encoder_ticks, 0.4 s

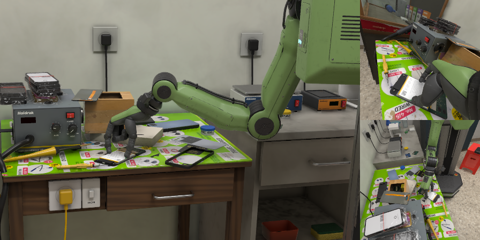R joints 12 10 101 -75 39, 560 -229 20, 13 20 -97, 84 -54 0, 28, tips 16 18 125, 16 78 126, 6 44 63, -10 42 56. Torso joints 598. Camera 461 1363 527, -4 -97 -25, -100 3 3
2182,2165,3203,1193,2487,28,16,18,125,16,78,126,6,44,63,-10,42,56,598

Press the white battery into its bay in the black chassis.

2173,2169,3183,1214,2488,13,16,32,123,17,63,124,6,44,64,-10,42,56,597
